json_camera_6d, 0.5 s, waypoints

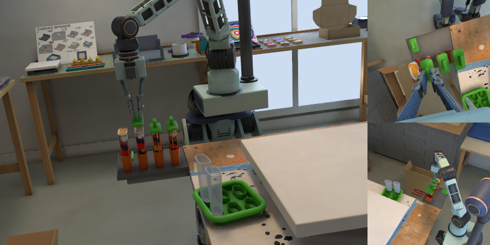R -156 -31 1453, 9 94 33, 99 -12 7, 11. Base. Camera 632, -10 -94 -33
{"arm": {"position": [-0.156, -0.031, 1.453], "rotation": [-0.110, -0.318, 0.942, 0.990, -0.121, 0.075], "gripper": 0.011}, "base": [0.000, 0.000, 0.000]}

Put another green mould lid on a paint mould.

{"arm": {"position": [-0.153, -0.009, 1.461], "rotation": [-0.110, -0.319, 0.941, 0.990, -0.121, 0.075], "gripper": 0.008}, "base": [0.000, 0.000, 0.000]}
